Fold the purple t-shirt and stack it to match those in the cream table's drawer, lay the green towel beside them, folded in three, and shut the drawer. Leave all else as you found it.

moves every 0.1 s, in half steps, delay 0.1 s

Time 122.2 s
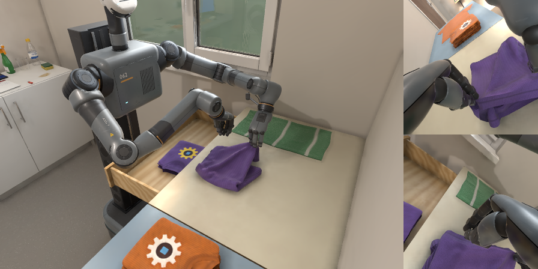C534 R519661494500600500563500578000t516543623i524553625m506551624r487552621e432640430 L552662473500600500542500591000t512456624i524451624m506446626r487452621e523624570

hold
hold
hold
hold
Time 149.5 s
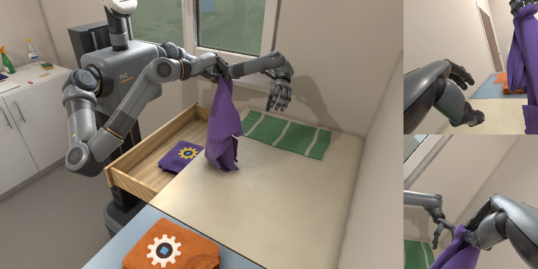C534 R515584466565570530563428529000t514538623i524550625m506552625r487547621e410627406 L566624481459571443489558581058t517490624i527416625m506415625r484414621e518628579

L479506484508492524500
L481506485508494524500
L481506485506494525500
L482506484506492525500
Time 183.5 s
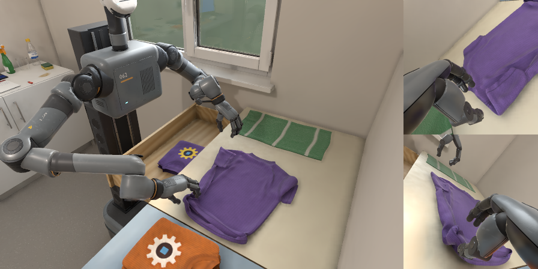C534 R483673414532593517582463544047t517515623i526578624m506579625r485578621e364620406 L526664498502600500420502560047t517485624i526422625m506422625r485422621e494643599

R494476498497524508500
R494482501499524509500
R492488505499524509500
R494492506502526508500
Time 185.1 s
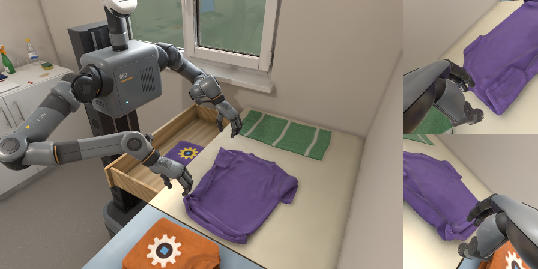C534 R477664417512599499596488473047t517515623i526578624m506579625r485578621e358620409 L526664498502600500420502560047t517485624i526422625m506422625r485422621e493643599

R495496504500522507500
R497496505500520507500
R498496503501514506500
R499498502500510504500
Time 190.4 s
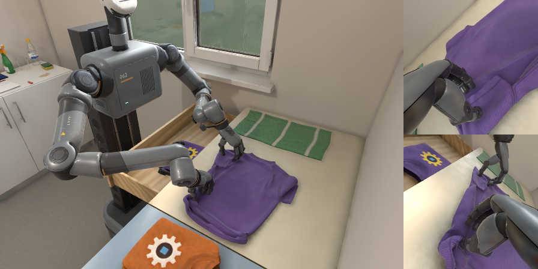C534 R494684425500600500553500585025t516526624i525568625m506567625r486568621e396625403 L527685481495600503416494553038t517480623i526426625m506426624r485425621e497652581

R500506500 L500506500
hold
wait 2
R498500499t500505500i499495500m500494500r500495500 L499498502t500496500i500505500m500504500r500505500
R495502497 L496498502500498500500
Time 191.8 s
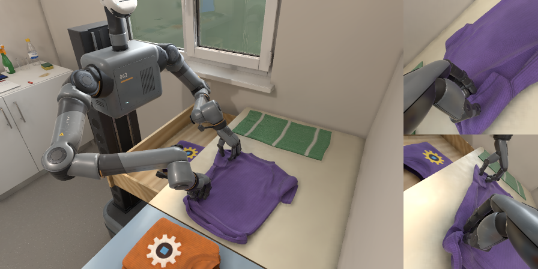C534 R492685423500600500553500585001t516536624i524554625m506554625r487556621e394625403 L525686482495600503415494553020t517473623i525437625m506436624r486438621e495652582

Rt500505500m500495500r501494500 L495500504t500496500i500505500m500505500r500505500
Rt500505500i500496499 L495500504t500496500i499505500m500505500r500505500
Rt501507500 L495500504t500496500i499506500m500505500r500505500
Rt501510497i500495498m500496498 L496500502t500496500i499506500m500505500r500505500
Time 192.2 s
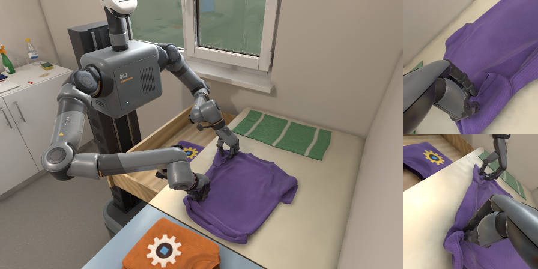C534 R492685423500600500553500585000t516539624i524551625m506549626r487549621e394625403 L524686483495600503415494553010t517469623i524443625m506441624r487444621e495653583

Rt503525489i499485494m500492495 Lt500496500i499506499m500505500r500505500
Rt506537480i498477489m500488493 Lt500496500i499506499m500505500r500506500
Rt507540477i498475487m500487492 Lt500496500m500505500
L499498502t500496500m500505500
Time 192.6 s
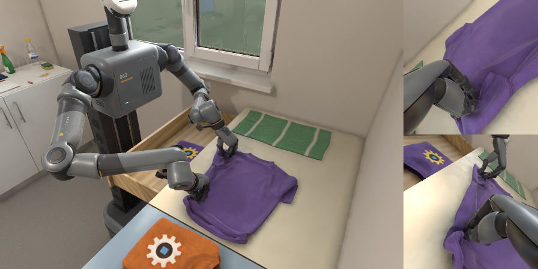C534 R492685423500600500553500585000t515543624i524549625m506548625r487548621e394625403 L524686483495600503415494553000t517465623i524450624m506447625r487450621e494653583

Lt500495500m500504500e505494503
L500500500t500495500
Lt500494500
Lt501493500
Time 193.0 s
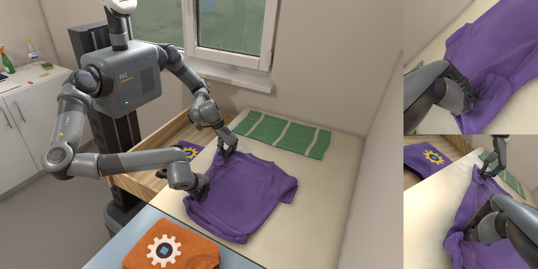C534 R492685423500600500553500585000t515544623i524548624m506549626r487548621e394625403 L524686483495600503415494553000t516462624i524451625m506452625r487452621e495652584

Lt501492499
Lt502489496i500506498m500504498
Lt504474489i499515494m500508496
Lt506463479i498523488m500512493
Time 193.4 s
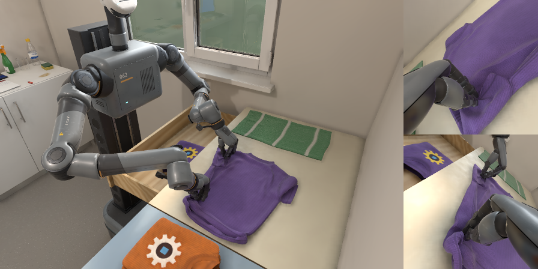C534 R492685423500600500553500585000t515544623i524548624m506549626r487548621e394625403 L524686483495600503415494553000t516459625i524449625m506451625r487452621e495652584

Lt507461477i498525487m500512492
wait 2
Lt507464479m500513493
R498500499 L500498500
R497496498503500499500 L499494502
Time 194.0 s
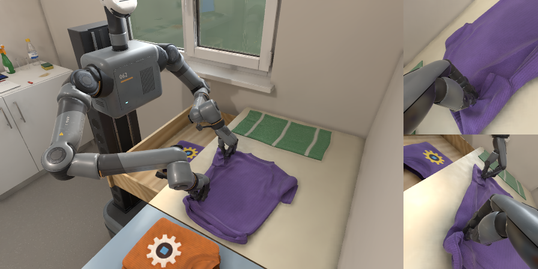C534 R492685423500600500553500585000t515544623i524548624m506549626r487548621e394625403 L524686483495600503415494553000t515455623i524450625m506452625r487452621e495652584

R496490495504500498500 L496486502499500497500
R495486492504500498500 L493480503500502496500
R493482493507500497500 L492476505500502496500
R492482490508500495500t508537478 L494474506500500496500
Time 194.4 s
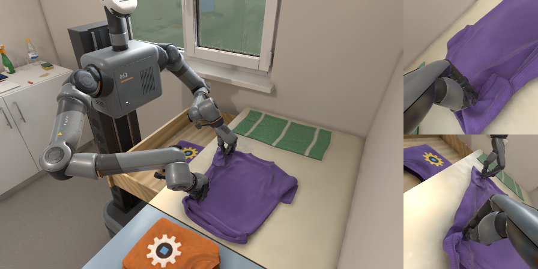C534 R492683422501600502553498585000t515544623i524548624m506549626r487548621e393625403 L523683484497600503415495553000t515455623i524450625m506451625r487452621e495652584

R492482490507500497500 L494474506502500494500
R493484493505500496500 L493476503502500494500
R493486493504500498500 L494480501500500496500
R496490495504500498500 L496484502
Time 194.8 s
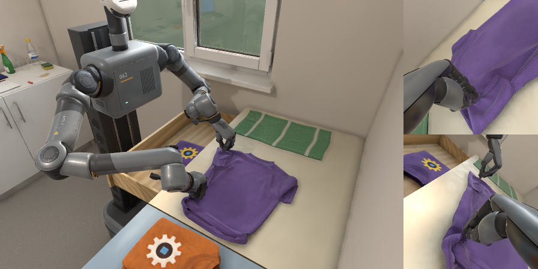C534 R490679420504600507553492584000t514545623i524549624m506549626r487548621e390624402 L522678485501600504415499553000t515455623i524450625m506451625r487452621e496651584

R498492496 L497490501t502503501i500499500m500498499r500496500
L500496500501500498500t501503501i500498500m500497500
Rt502497500i500503500m500502499r500503500 Lt501503500
Rm500503499 Lt500497499i500502499m500499500
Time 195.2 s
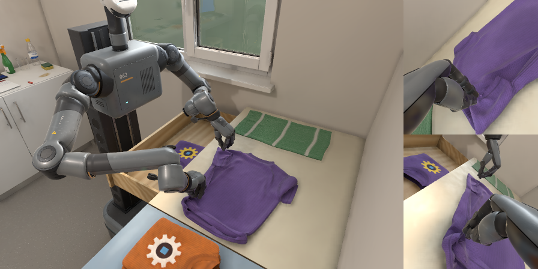C534 R489678420505600508553490584000t514545623i524549624m506549626r487548621e389623402 L521675485502600504415500553000t516457624i524448625m506450625r487450621e496651584

Rt501497500i500503501m500503500r500503500 Lt501494497i500504498m500501499
Rt501509496i500496498m500499499 Lt500496498i500503499m500501499
Rt501505498i500497499m500499500 Lt500498499i500502499
Rt500503499 Lt500498499
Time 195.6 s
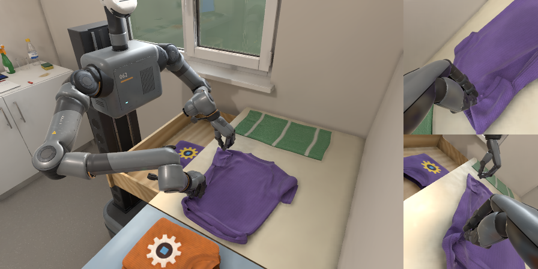C534 R489678420505600508553490584000t516542623i524553625m506552625r487551621e389624402 L521675485502600504415500553000t516457623i524447625m506449625r487449621e496651584

R506498502502504501500i500498499 Lt501500500i500500499m500498500r500498500
R518496505503510499500 L499502502499502502500t500510501i501490501m500490501r499491500
R532494509501518498500m500499499 L501504503t500522501i502480501m500476503r498479501
R543490511501524498500 L502504501497502501500t500524500i502478500m500483500r498483500
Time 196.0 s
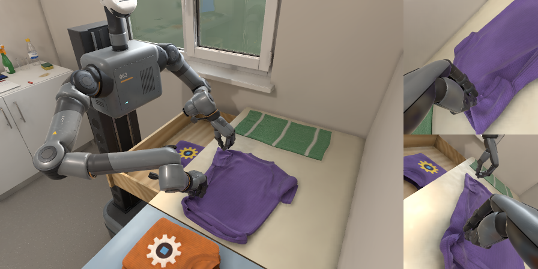C534 R491677420506599509556489582000t515542623i524553625m506552625r487551621e390624402 L521675485502600504416500554000t516459623i524445625m506446625r487446621e496651584

R549488512502526497500 L502504501497502501500m500486499r499490499
R551488513502526497500 L503506502497502501500m500494498r499492499
R551490513501528498500 L502506501497502501500i500498500
R551490513501528498500 L501504503499502502500t501500501i500501500
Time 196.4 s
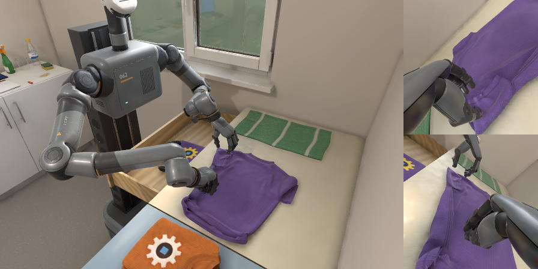C534 R502675423509599509570487570000t515542623i524553625m506552625r487551621e394625403 L522677485501600502417500555041t516482623i526424625m506426625r485429621e496651586

R551492516502528497500e524502503 L501504503499502502500i500501500r500499500
R553496517503526495500m500498499 L502506501497502501500
R555500521503524492500 L502508501497504501500
R556504524503524492500 L502508501
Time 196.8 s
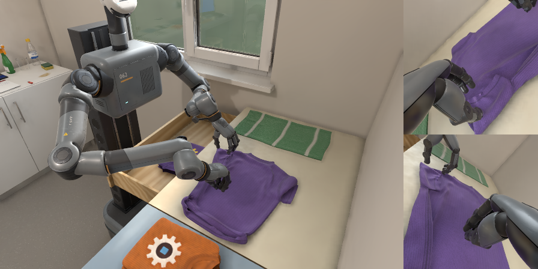C534 R513673426512599509583485554000t515542623i524553625m506552625r487551621e399626404 L522678485501600501417500556041t517482624i526425625m506424625r485424621e495650587

R558506525503522492500 L501508503499502502500
R559510526501522491500 L502508501
R558510528501522491500 L500508500
R558510528501522491500 L500508500
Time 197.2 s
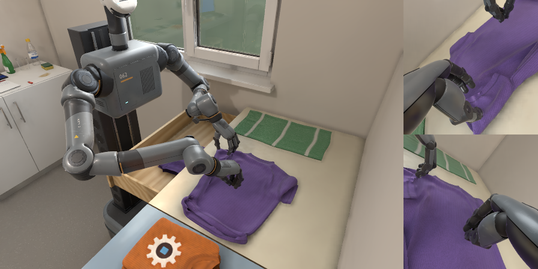C534 R526675432519598508590479539000t515542623i524553625m506552625r487551621e407631408 L522679486500600500418500558041t517482624i526425625m506424625r485424621e494650589

R558510525501522491500 L500510500
R557510527503522492500 L500510500
R557510527502522494500 L499510502
R558510528500522493500 L499510502
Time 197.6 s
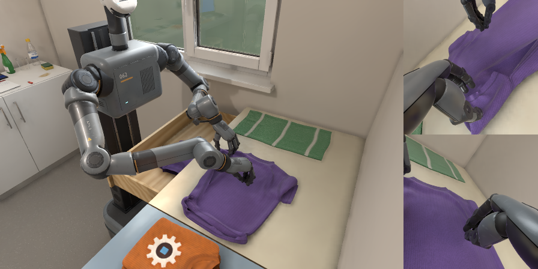C534 R539676438526596507593473524000t515542623i524553625m506552625r487551621e415638416 L522682486500600500418500558041t517482624i526425625m506424625r485424621e494650589

R557514527501522491500 L500510500
R553518524501524491500 L500510500
R544524521500520493500 L500510500
R534530517t501503499 L500508500
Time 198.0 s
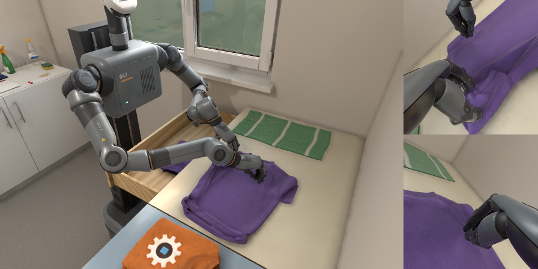C534 R552678444532595503594468508000t515542623i524553625m506552625r487551621e424645428 L522684486500600500418500558041t517482624i526425625m506424625r485424621e493650589

R523530512 L498506499
R513526506500502500500 L500506500
R505520503 L500504500
hold
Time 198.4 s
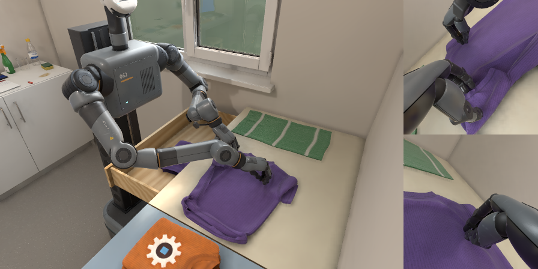C534 R558684447534594502594466504000t516542623i524553625m506552625r487551621e429646435 L522686486500600500418500558041t517482624i526425625m506424625r485424621e492651589

hold
hold
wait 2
R499500497
hold
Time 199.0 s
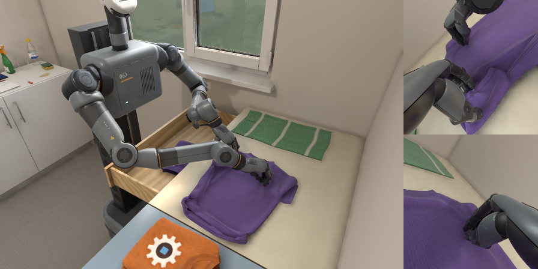C534 R558685447534594502594466503000t516542623i524553625m506552625r487551621e429647436 L522686486500600500418500558041t517482624i526425625m506424625r485424621e492651589

hold
hold
R502504501 L500504500
R501510503499500497500 L500510500
R502512504 L500514500500498500500
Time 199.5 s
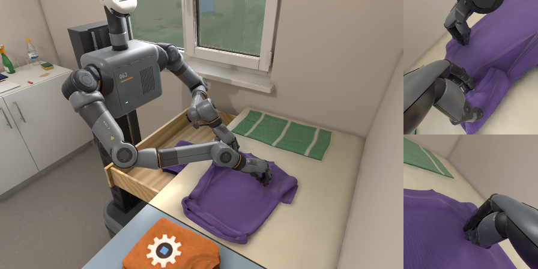C534 R558686447534594502594466503000t516542623i524553625m506552625r487551621e429647436 L522686486500600500418500558041t517482624i526425625m506424625r485424621e492651589

R503510502t501510497i499490497m500492498r500496500 L500512500
R503510499t504524490i498482493m500488496 L500510500
Rt506536481i498474488m500485493 L500512500t500500499
R504508498t507536479i498474487m500486492
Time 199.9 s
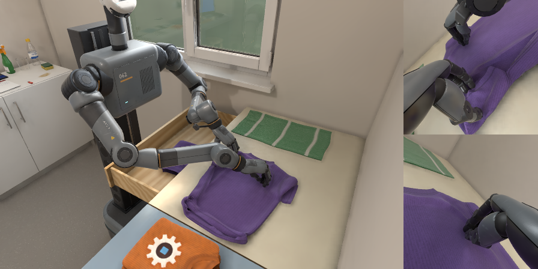C534 R558687447535594501593465503000t515544622i524551625m506550625r487549621e430647437 L522687486500600500418500557041t517482624i526425625m506424625r485424621e492651589

R506508494t508535480 L500510500
R507510493
R507510493 Lt500499500
R508510491 L500510500
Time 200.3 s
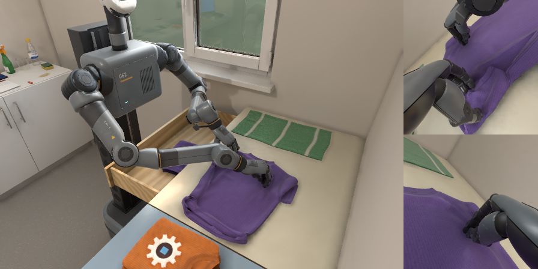C534 R559687446535593501593465503000t515546622i524550625m506550626r487547621e430647437 L522688486500600500418501557042t517483623i526425625m506425624r485424621e492651589

R508510491
R505510492 Lt501499501
hold
Li500499500
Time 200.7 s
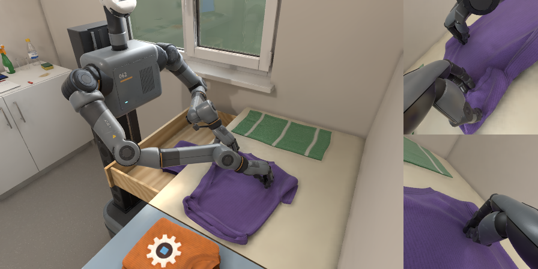C534 R560687445535593501593464504000t515546622i524550625m506550626r487547621e432646437 L522688486500600499418501557042t516483623i526425625m506424624r485424621e492651589

Lt501498500
hold
L500510500t500494500i500504500m500505500r500505500
L497508501t500495500
R502512497 L496508502t500495500i500505500r500505500
L495508504t500495500i500505500m500505500r500505500
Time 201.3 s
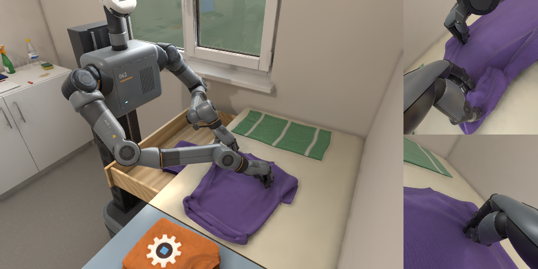C534 R560687445536593501593464504000t515546622i524550625m506550626r487547621e432646437 L522687486500600500418500557036t516480624i526426625m506427625r485428621e492651589

L495506504i500505500m500505500r500505500
L495506504t501496500i500505500m500505500r500505500
L495508504t501495500i500505500m500505500r500505500
L495506504i500505500m500505500r500505500
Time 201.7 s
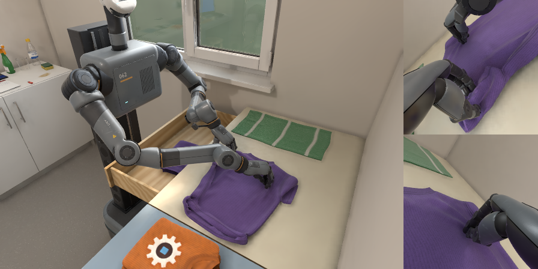C534 R561687445536593501593464504000t515546622i524550625m506550626r487547621e432645437 L521687487500600500418500557027t516475624i525431625m506433625r486434621e491651590

L495506504t500496500i499506500m500505500r500505500
L496508502t500496500i499506500m500505500r500505500
L496506502t500496500i499506500m500505500r500505500
L495506504t500496500i499507500m500505500r500505500
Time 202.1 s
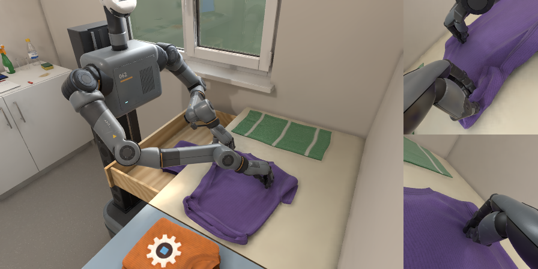C534 R561687445536593501593464504000t515546622i524550625m506550626r487547621e432645437 L520687487500600500418500557016t516470624i525437625m506438625r486439621e490651591

L495508504t500496500i499507499m500506499r500505500
L495508504t500496500i499508499m500506500r500505500
L495506504t500495500i499508499m500506500r500505500
L498506503t501496500i499507500m500505500r500505500
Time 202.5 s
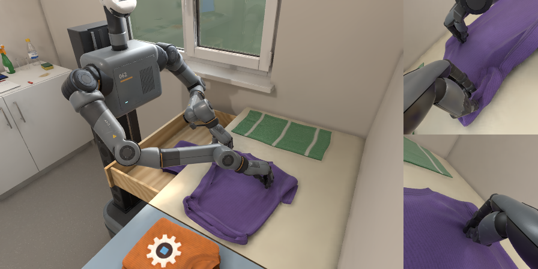C534 R561687445536593501593464504000t515546622i524550625m506550626r487547621e432645437 L519687488500600499418501557005t516465623i524443625m506444625r487445621e490651592

L499508502t500495500i499507499m500506499r500505500
Lt500494500m500507499r500504500
Lt501497499i500504499m500502499
L501508503t502481493i499513495m500507496
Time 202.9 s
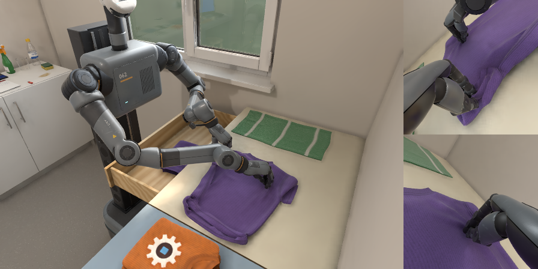C534 R561687445536593501593464504000t515546622i524550625m506550626r487547621e432645437 L518687488500600499418501557000t516464625i524447626m506448626r487451621e489651592

L501506503t505466485i498522491m500512494
Lt506458477i498527486m500515492
L500506500i498527486
hold
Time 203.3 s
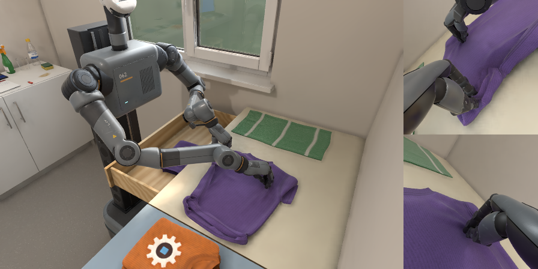C534 R561687445536593501593464504000t515546622i524550625m506550626r487547621e432645437 L518687488500600500418500557000t516464624i524449625m506448626r487452621e489651592

L502506501
hold
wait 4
R495498492501500503500t508534480m500486492 L502504501
R489482488t505518492i499491496m500500498r499512503 L502502501
